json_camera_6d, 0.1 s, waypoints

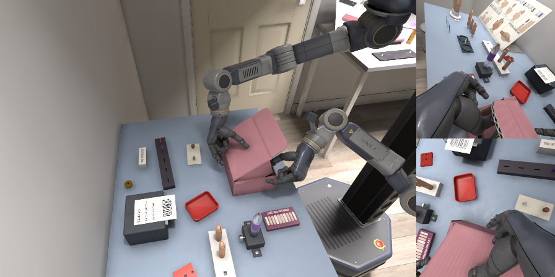R 79 50 823, 66 73 17, -73 57 38, 59, tips 15 -4 124, 15 97 125, 6 43 74, -10 40 66, -21 39 59. L 185 105 771, -81 32 48, -1 -84 54, 19, tips 15 -24 124, 16 -71 125, 6 -45 69, -10 -41 60, -22 -41 54. Base. Camera 723, -2 -70 -72
{"right": {"position": [0.079, 0.050, 0.823], "rotation": [-0.186, 0.375, -0.908, -0.725, 0.571, 0.384], "gripper": 0.059, "thumb": [0.015, -0.004, 0.124], "index": [0.015, 0.097, 0.125], "middle": [0.006, 0.043, 0.074], "ring": [-0.010, 0.040, 0.066], "little": [-0.021, 0.039, 0.059]}, "left": {"position": [0.185, 0.105, 0.771], "rotation": [-0.580, -0.438, -0.687, -0.010, -0.840, 0.543], "gripper": 0.019, "thumb": [0.015, -0.024, 0.124], "index": [0.016, -0.071, 0.125], "middle": [0.006, -0.045, 0.069], "ring": [-0.010, -0.041, 0.060], "little": [-0.022, -0.041, 0.054]}, "base": [0.000, 0.000, 0.000]}

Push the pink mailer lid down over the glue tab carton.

{"right": {"position": [0.079, 0.050, 0.823], "rotation": [-0.186, 0.375, -0.908, -0.726, 0.571, 0.384], "gripper": 0.058, "thumb": [0.015, -0.004, 0.124], "index": [0.015, 0.097, 0.125], "middle": [0.006, 0.043, 0.074], "ring": [-0.010, 0.040, 0.066], "little": [-0.022, 0.039, 0.059]}, "left": {"position": [0.185, 0.105, 0.770], "rotation": [-0.583, -0.443, -0.681, -0.007, -0.835, 0.550], "gripper": 0.012, "thumb": [0.015, -0.029, 0.124], "index": [0.016, -0.066, 0.125], "middle": [0.006, -0.044, 0.074], "ring": [-0.010, -0.041, 0.064], "little": [-0.022, -0.040, 0.056]}, "base": [0.000, 0.000, 0.000]}
